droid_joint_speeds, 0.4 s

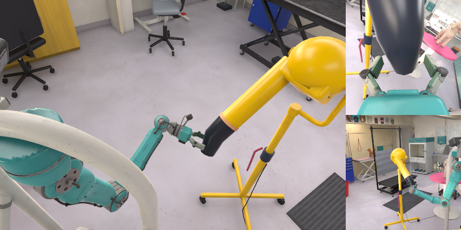R joints 21 12 101 -78 -83 39, 738 -410 908, -17 -97 -15, -89 8 45, 96. Camera 62 -362 1819, 66 12 -74, 21 -98 3

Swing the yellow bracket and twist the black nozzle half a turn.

[0.15, -0.19, -0.50, -1.42, 0.60, 0.94, 0.00]
